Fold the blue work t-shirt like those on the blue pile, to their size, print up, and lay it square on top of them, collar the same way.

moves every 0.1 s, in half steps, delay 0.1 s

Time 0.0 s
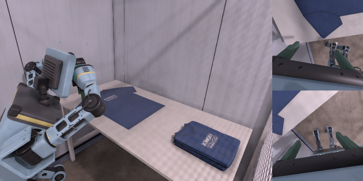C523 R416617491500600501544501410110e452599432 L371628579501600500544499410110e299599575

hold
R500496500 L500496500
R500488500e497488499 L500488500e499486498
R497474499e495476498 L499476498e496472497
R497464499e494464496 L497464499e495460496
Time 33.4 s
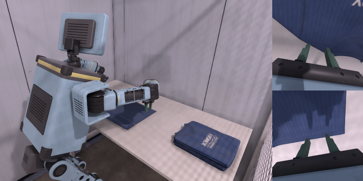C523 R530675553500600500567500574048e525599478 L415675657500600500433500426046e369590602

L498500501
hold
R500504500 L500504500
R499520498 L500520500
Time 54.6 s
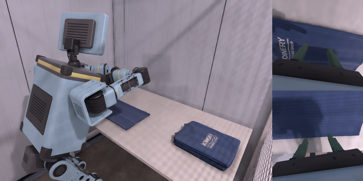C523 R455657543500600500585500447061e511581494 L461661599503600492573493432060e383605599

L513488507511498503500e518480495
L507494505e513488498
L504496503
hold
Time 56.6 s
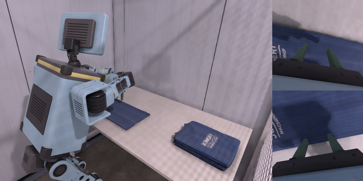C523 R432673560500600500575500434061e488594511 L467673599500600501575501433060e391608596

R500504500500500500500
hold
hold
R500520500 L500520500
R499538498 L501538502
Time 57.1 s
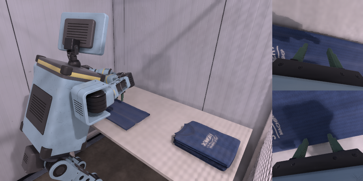C523 R432674560500600500574500433061e487596511 L467675599500600501575501434060e391609595

R499544498 L501544502
R500536500e493516504 L501536502
R500528500 L500528500e501508497
R500520500 L500520500
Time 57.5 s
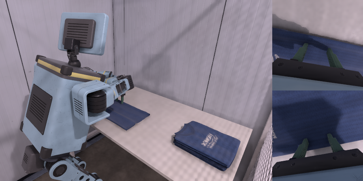C523 R432682560500600500574500433061e486600512 L468682599500600501575501434060e392613594

R500512500 L500510500
R500510500500500500497 L497512499
R500508500
L500510500
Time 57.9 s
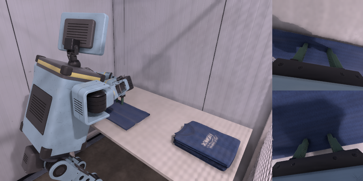C523 R432685560500600501574500433059e486601512 L468685599500600501575501434060e392613594

hold
hold
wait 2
R502508499498500501497 L497510499500500500495
hold
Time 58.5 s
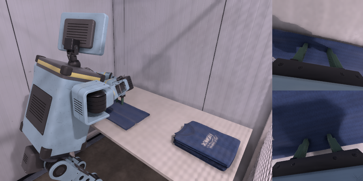C523 R432685560500600501574501433058e486601512 L468685599500600501575501434060e393613594

hold
R502508499499500498500
R502508499499500498495 L498510501498500501496
hold
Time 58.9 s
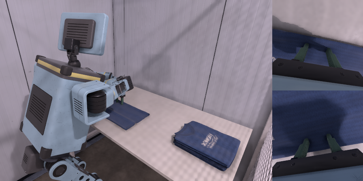C523 R432685560500600501574501433051e486601512 L468685599500600501575500434052e392613594

hold
hold
R502508499500500500496 L500510500500500500495
hold
hold
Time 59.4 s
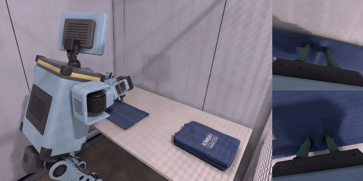C523 R432685560500600501574501433048e486601512 L468685599500600501575500434047e392613594

R502508499497500499500
R502508499497500499495 L497510499500500500496
hold
hold
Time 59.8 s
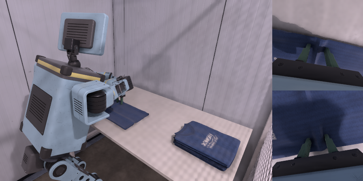C523 R432685560500600501574500433043e485601512 L468685599500600501575500434044e392613594

hold
R502508499500500500496 L498510501499500503495
hold
hold
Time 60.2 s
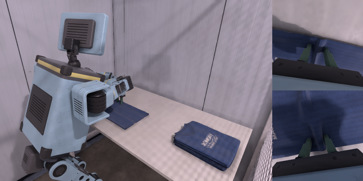C523 R432685560500600501574501433040e486601512 L468685599500600501575501434039e392613594

hold
R502508499497500499496 L499510498500500500496
hold
hold
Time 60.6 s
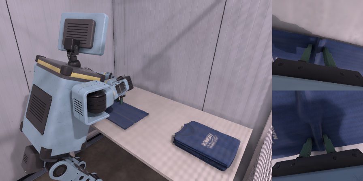C523 R432685560500600500574500433036e485601512 L468685599500600501575501434035e393613594

hold
R502508499500500500495 L498510501498500501496
hold
hold
hold
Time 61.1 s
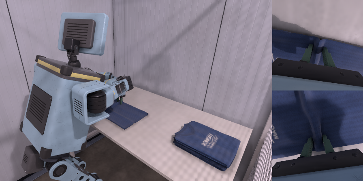C523 R432685560500600501575501433031e486601512 L468685599500600500575500434032e392613594

R504506498497500499496 L498508501500500500495
hold
hold
R502508499500502500500
R502508499500502500495 L499510498500500500496
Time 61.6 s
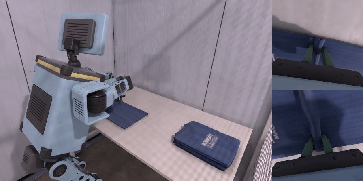C523 R432685560500600500575500433028e485601512 L468685599500600501575500434027e392613594

hold
hold
hold
R502506499500500500495 L498510501499502503496
